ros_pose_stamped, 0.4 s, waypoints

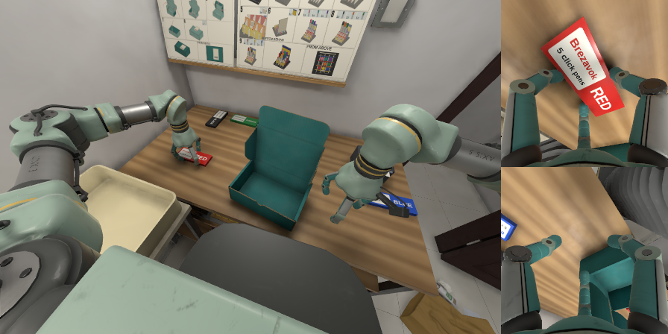R 388 -135 121, 0 0 -100, -26 97 0, 78, tips 0 -47 147, 41 23 147, -40 24 147. L 501 424 17, 0 0 -100, 100 -6 0, 74, tips 0 49 146, 37 -22 146, -36 -22 146. Base. Head 18 49. Camera 100 26 532, 62 21 -75, 31 -95 0
right_pose: {position: {x: 0.3880, y: -0.1350, z: 0.1209}, orientation: {x: 0.131, y: -0.991, z: 0.000, w: 0.001}}
right_gripper: {position: 0.0779}
right_thumb: {thumb_x: 0.0000, thumb_y: -0.0471, thumb_z: 0.1466}
right_index: {index_x: 0.0409, index_y: 0.0234, index_z: 0.1466}
right_middle: {middle_x: -0.0403, middle_y: 0.0235, middle_z: 0.1465}
left_pose: {position: {x: 0.5007, y: 0.4238, z: 0.0171}, orientation: {x: 0.729, y: 0.685, z: 0.000, w: 0.001}}
left_gripper: {position: 0.0741}
left_thumb: {thumb_x: 0.0000, thumb_y: 0.0494, thumb_z: 0.1464}
left_index: {index_x: 0.0367, index_y: -0.0224, index_z: 0.1457}
left_middle: {middle_x: -0.0364, middle_y: -0.0224, middle_z: 0.1457}
base: {forward: 0.0000, left: 0.0000, turn_left: 0.000}
head: {pan: 0.318, tilt: 0.849}

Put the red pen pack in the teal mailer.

right_pose: {position: {x: 0.3879, y: -0.1351, z: 0.1209}, orientation: {x: 0.131, y: -0.991, z: 0.000, w: 0.001}}
right_gripper: {position: 0.0780}
right_thumb: {thumb_x: 0.0000, thumb_y: -0.0475, thumb_z: 0.1466}
right_index: {index_x: 0.0407, index_y: 0.0241, index_z: 0.1463}
right_middle: {middle_x: -0.0405, middle_y: 0.0235, middle_z: 0.1464}
left_pose: {position: {x: 0.5010, y: 0.4234, z: 0.0163}, orientation: {x: 0.729, y: 0.684, z: 0.000, w: 0.001}}
left_gripper: {position: 0.0526}
left_thumb: {thumb_x: 0.0000, thumb_y: 0.0339, thumb_z: 0.1443}
left_index: {index_x: 0.0277, index_y: -0.0124, index_z: 0.1442}
left_middle: {middle_x: -0.0276, middle_y: -0.0123, middle_z: 0.1443}
base: {forward: 0.0001, left: 0.0000, turn_left: 0.000}
